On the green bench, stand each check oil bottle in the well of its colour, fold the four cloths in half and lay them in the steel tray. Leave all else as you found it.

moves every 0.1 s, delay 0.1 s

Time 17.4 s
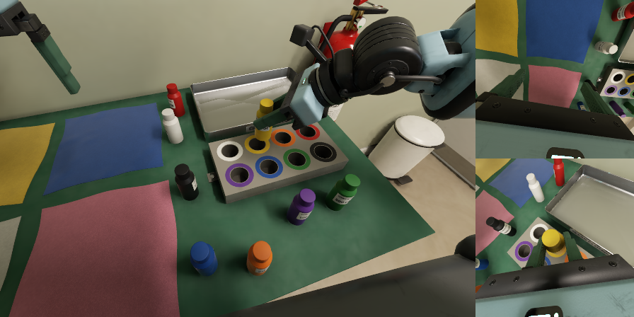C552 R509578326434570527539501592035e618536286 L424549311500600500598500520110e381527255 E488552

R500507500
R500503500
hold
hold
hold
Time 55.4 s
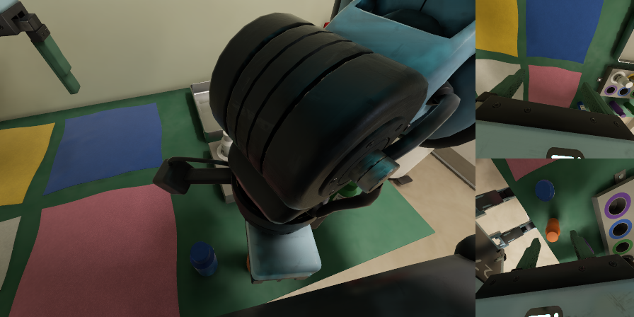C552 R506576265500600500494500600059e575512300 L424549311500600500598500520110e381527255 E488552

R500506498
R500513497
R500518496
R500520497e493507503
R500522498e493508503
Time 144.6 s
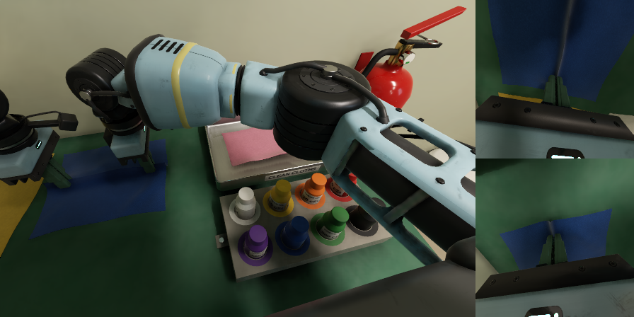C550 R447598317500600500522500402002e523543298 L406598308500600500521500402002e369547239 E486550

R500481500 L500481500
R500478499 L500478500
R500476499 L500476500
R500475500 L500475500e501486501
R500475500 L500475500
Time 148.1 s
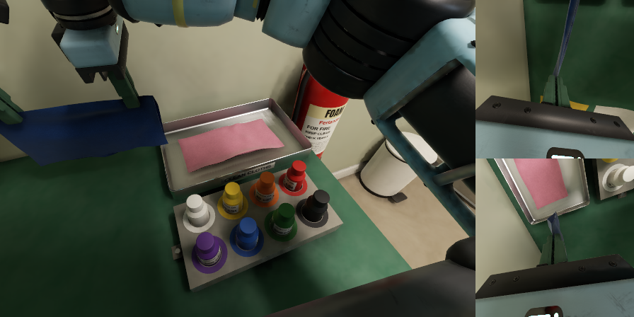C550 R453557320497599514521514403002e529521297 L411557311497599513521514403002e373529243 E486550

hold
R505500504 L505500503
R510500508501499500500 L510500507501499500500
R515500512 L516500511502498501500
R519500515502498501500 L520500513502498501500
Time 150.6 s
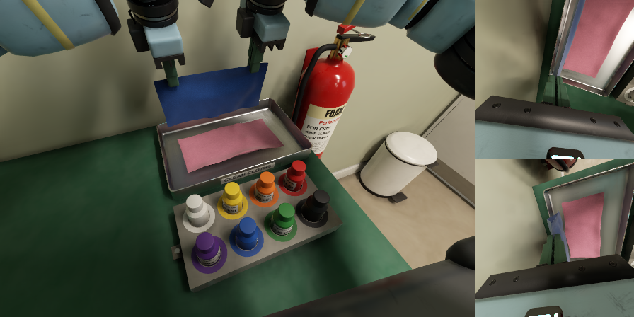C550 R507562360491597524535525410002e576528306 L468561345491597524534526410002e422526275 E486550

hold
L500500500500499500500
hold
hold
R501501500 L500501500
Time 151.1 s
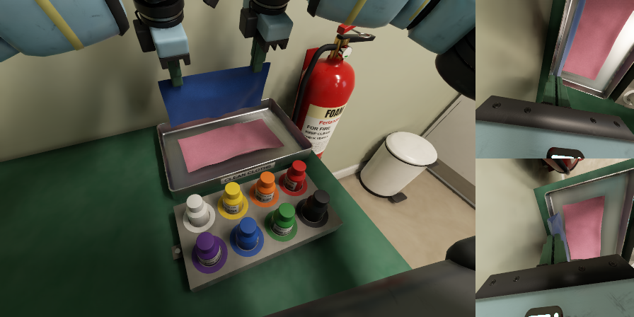C550 R508562361491597524535525410002e576528306 L468562345491597524535526410002e423526276 E486550

R500506500 L500506500
R500512500 L499512500
R500518501 L499517501
R500520500 L500520500e496508501
R502519497 L501520497e494507500
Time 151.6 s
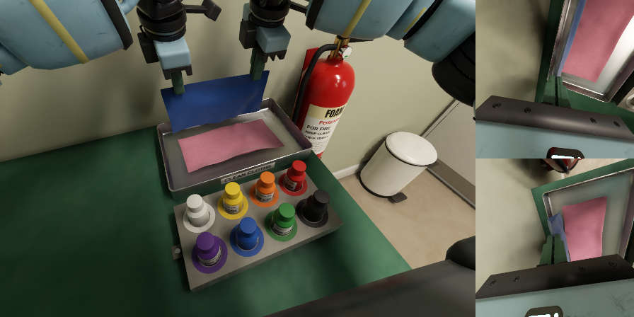C550 R508571360491597524535525410002e577532306 L468570345491597524535526410002e422530276 E486550

R503517494 L502517494
R504515492499500500500 L503516491499500500500
R504513490 L504513489498500500500
R505513489499500499500 L504513488
R505512489499500499500 L504512489499500499500
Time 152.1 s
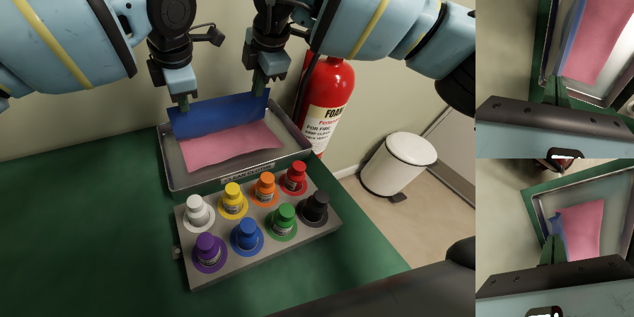C550 R510578355492597523535524409002e582536306 L470577340491597523535524410002e418534276 E486550

R505512488498500499500 L504512489498500499500
R505512488 L505512488
R505513489 L505513488
R504512489499500500500 L504513489499500500500
R504512489498500499500e507502498 L504512489498500499500
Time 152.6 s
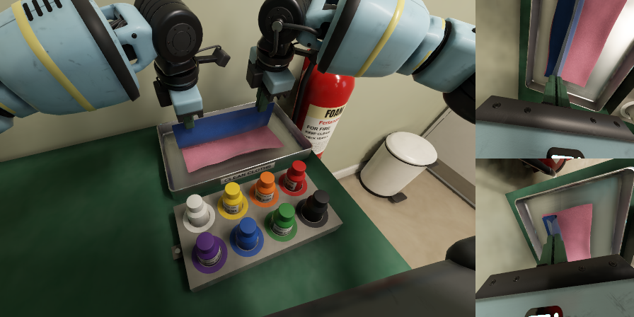C550 R512585349492598520535522409002e586539305 L473584334492598520535522409002e416537276 E486550

R504512489498500499500 L504512489498500499500
R504511490498500499500 L504511489
R504511490 L504511490498500500500
R504511490498500499500 L504511490
R504511490 L504511490498500499500e497503499
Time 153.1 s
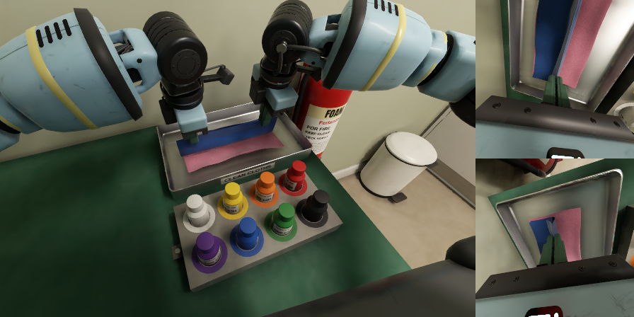C550 R514591343494598517535518408002e589541304 L475590328493598517535519408002e414541275 E486550

R504511490498500500500 L504511490498500499500
R504511490498500500500 L504511490498500499500
R504511490498500499500 L504512490498500499500
R504510491 L504510491498500499500
R504509492499500499500 L504509491
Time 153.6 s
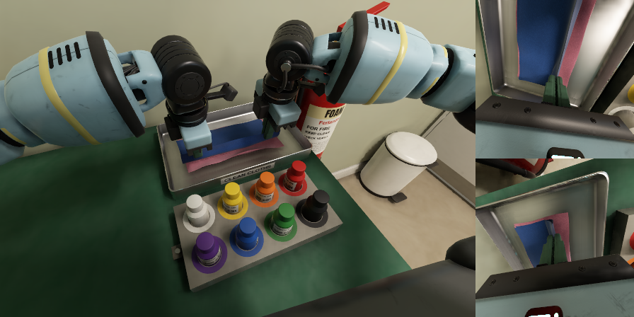C550 R516596339495599514536515408002e592544303 L477595323495599514536515408002e413544275 E486550

R503508493 L503508492499500500500
R501505495499500500500 L501505495499500500500
R501503498
L500501500
R500500500
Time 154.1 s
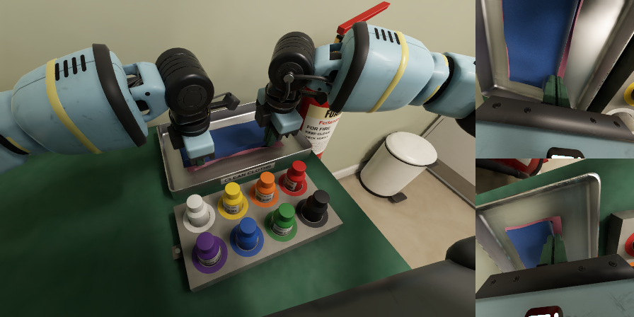C550 R517599337495599513536514408002e593545303 L477598321495599513536514408002e413545275 E486550

L500500500
hold
hold
R500500500500500500522 L500500500500500500522
hold
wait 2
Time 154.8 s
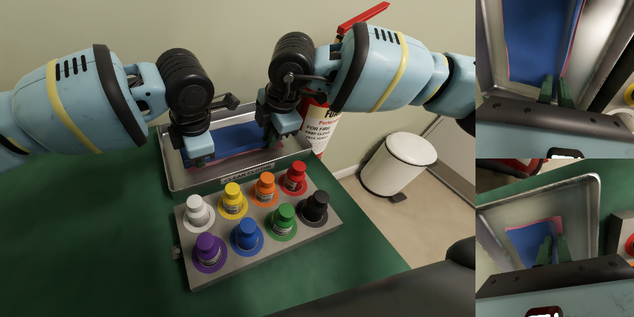C550 R517599336495599513536514408024e593545303 L477598321495599513536514408024e413545275 E486550

hold
hold
R500496500499500499500 L500496499499500500500
R500492499499500499505 L501492499499500500505
R500488499498500500500 L501488499499500499500
R501487498498500500510 L501487499498500499509
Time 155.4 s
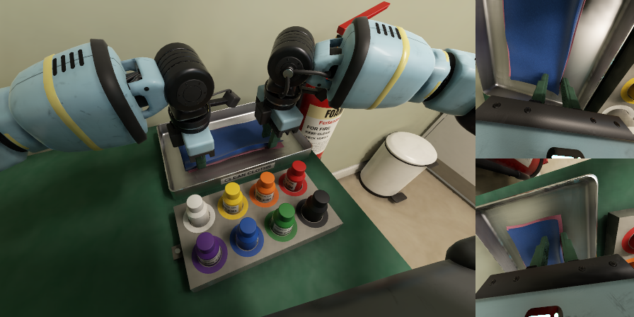C550 R517595336495599511536512407034e593544303 L478594321496599511536512407035e413544275 E486550

R500484499497500499500 L500484500497500499500
R500481499496500498509 L500481500496500498508
R500478501495500498500 L500478500495500498500
R500477501495500498506 L500477501495500498506
R499478501495500498500 L500479502496500498500e503487500
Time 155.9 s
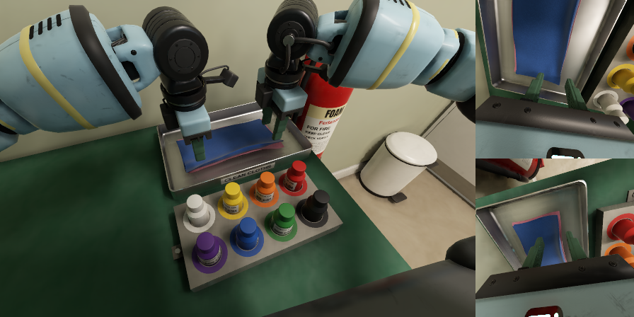C550 R517585336498600504536504407050e590539304 L478584321499600504536504407049e415540275 E486550

R499483501496500499500e491488502 L499483501496500499500
R499489500498500499500 L499489500497500499500
R500495500 L500495500
L500499501
hold
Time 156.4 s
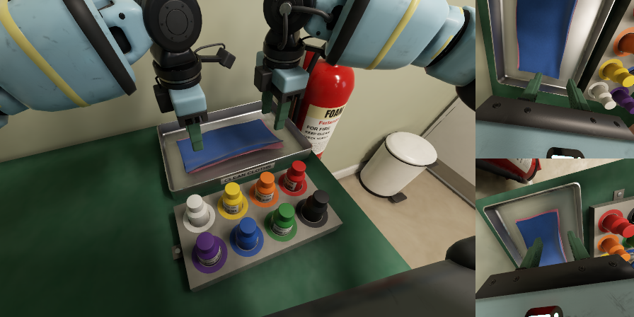C550 R517580336500600500536500407050e587536305 L477579321500600500536500407049e416536275 E486550

hold
hold
R500500500499500500500 B500501505
B501505519
B502509536
B503511545
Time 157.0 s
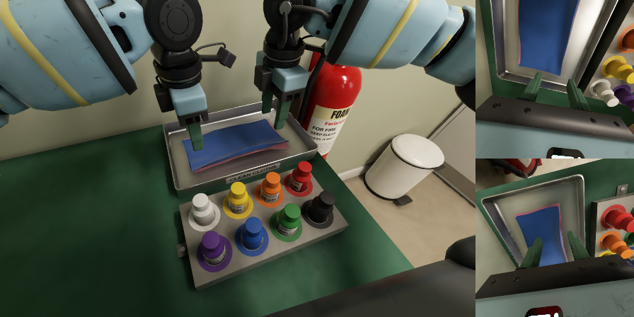C550 R517580337500600500536500407050e590536303 L477579321500600500536500407049e418536277 E486550

B502510542
B501507527
hold
hold
L501500500
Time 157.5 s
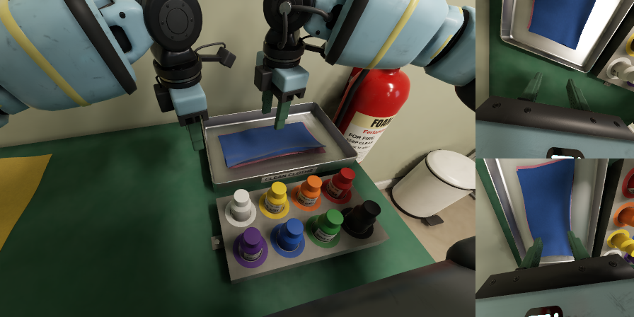C550 R517580337500600500536500407050e587536305 L478579321500600500536500407049e416536275 E486550

hold
hold
hold
hold
L493500498
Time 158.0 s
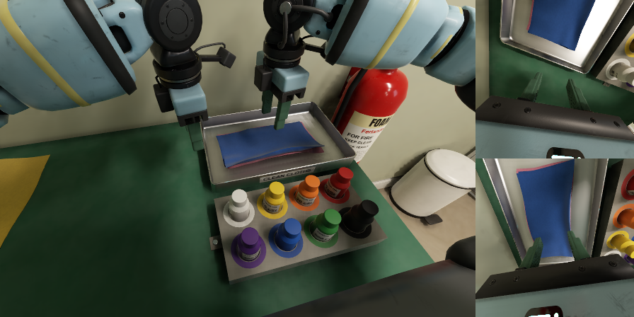C550 R517580337500600500536500407050e587536305 L477579321500600500536500407049e416536275 E486550

L484500496500501500500
L474500494500502500500
L467500493500502500500
L461500491500503500500
L457500490499503500500e466500482
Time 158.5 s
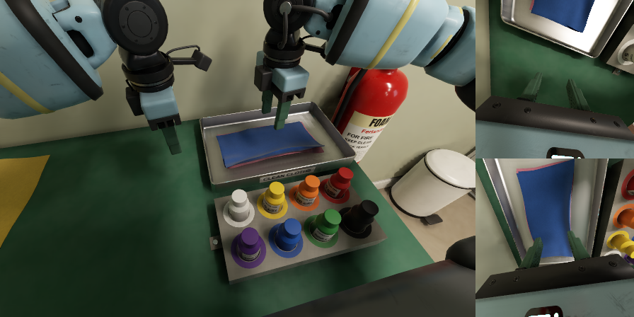C550 R517580337500600500536500407050e587536305 L460579318500600500532500405049e403538270 E486550

L454501490499503500500
L455500490500503500500
L456501489500503500500
L456500490500503500497
L455500490499503500500
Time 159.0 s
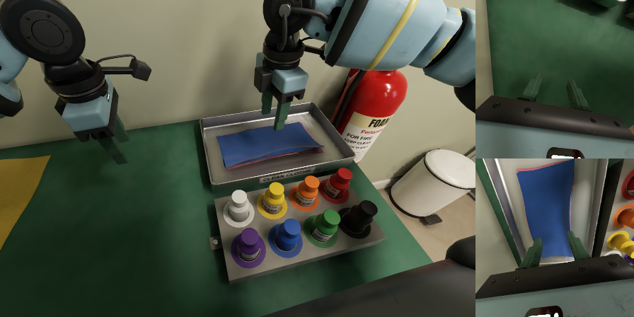C550 R517581337500600500536500407050e587536305 L436580313501600500527500404046e385540258 E486550

L455500490499503501500e475500475
L456501490500503501500e477499475
L456503490500502500500e478503474
L456505490500502500500e480505474
L456508490e482504474
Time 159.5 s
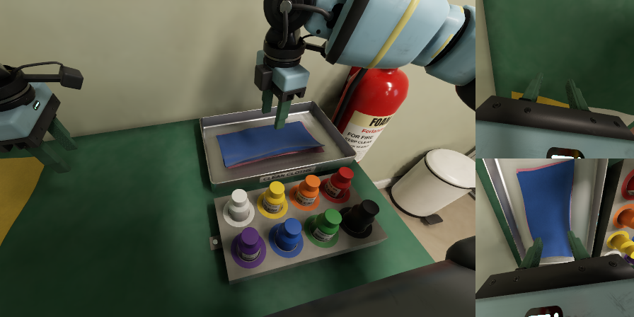C550 R517580336500600500536500407050e587536305 L412581307500600500522500402046e372541244 E486550

L456511490500501500500e484504475
L456512490
L457512490500501500500
L458511491500501500497
L461511491500501501500
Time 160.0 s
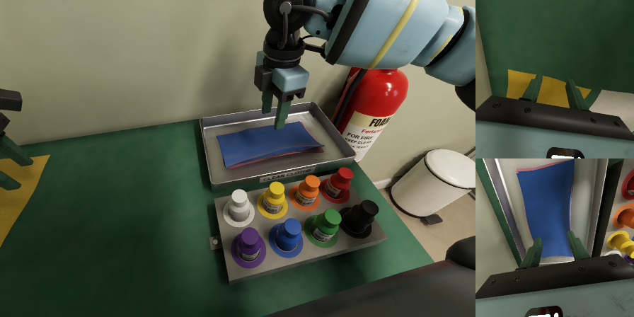C550 R517580337500600500536500407050e587536305 L389587303501600500520500402043e364544231 E486550

L465510492500501501500
L472508494
L480505496
L488503497
L494502499
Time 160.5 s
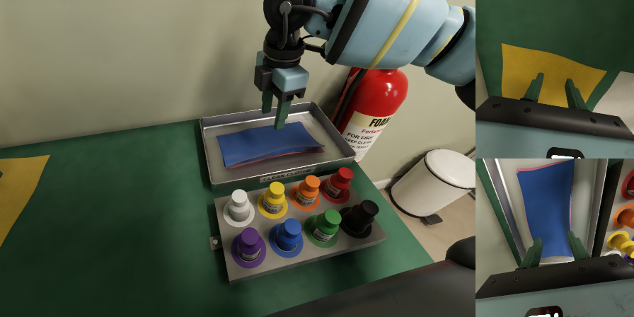C550 R517580337500600500536500407050e587536305 L377590300500600500520500402043e362545225 E486550

L497501500
L499500500
hold
hold
L502507500500501500500e500499500
L503515500e500501500
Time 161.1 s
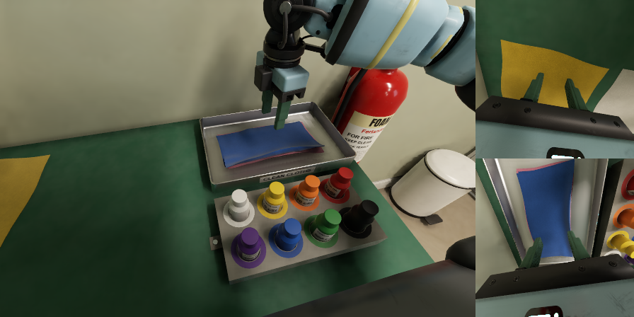C550 R517580337500600500536500407050e587536305 L377592300500600500519500402043e362546224 E486550

L504520500
L504521500
L503518500
L501513500
L500509500
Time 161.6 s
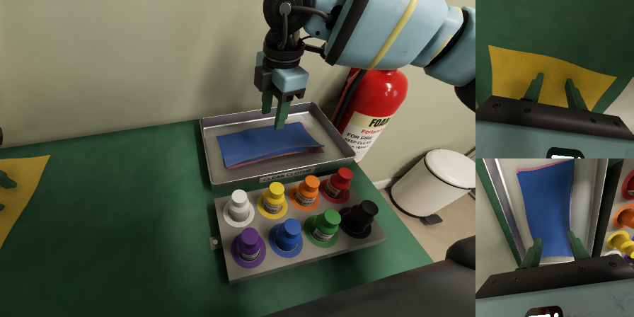C550 R517580337500600500536500407050e587536305 L378601300500600500519500402043e362549224 E486550

L500506500
L500505500
L500504500
hold
L500504500
hold
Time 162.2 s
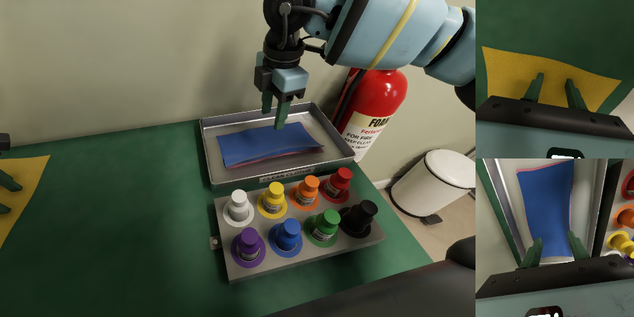C550 R517580337500600500536500407050e587536305 L378603300500600500519500402043e362549225 E486550

hold
L500504500500501500491
hold
hold
hold
L500504501500500500493
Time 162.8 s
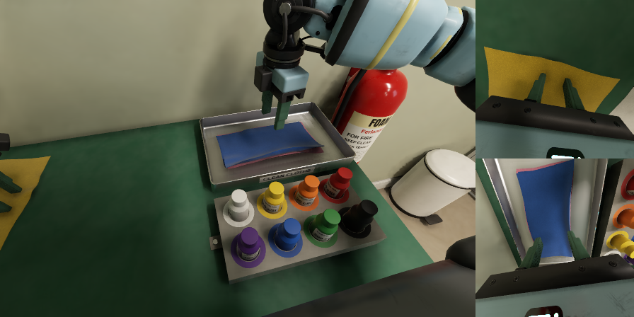C550 R517580337500600500536500407050e587536305 L378603300500600500518500402035e362549225 E486550

hold
hold
hold
L500504500500500500492
hold
hold
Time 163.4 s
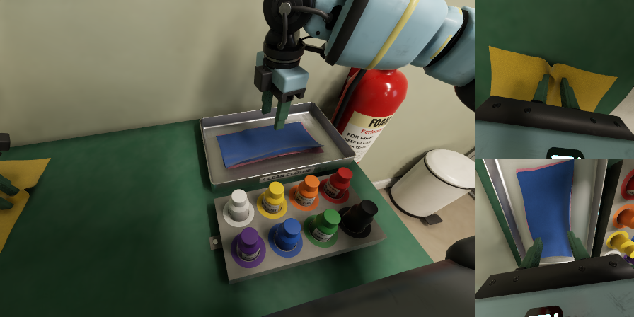C550 R517580337500600500536500407050e587536305 L378603300500600500518500402022e362549225 E486550

hold
L499504500500500501492
hold
L500504500500500500500
hold
L499504500500500500494
